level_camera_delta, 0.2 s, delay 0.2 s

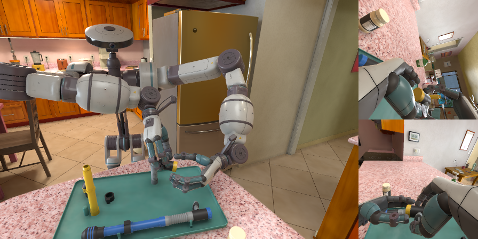R -38 395 584, 39 90 -20, -21 -13 -97, 46, tips 22 24 153, 30 86 155, 5 94 154. L 0 413 566, -99 -14 8, 13 -38 92, 64, tips 21 -16 153, 30 -100 155, 6 -101 154. Camera 585, 1 38 93, 100 -2 0

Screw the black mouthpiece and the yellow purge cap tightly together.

R500500500500500500485t505536490i499477493m501486496 L501500500500500500488t500493500i500505500m500505500
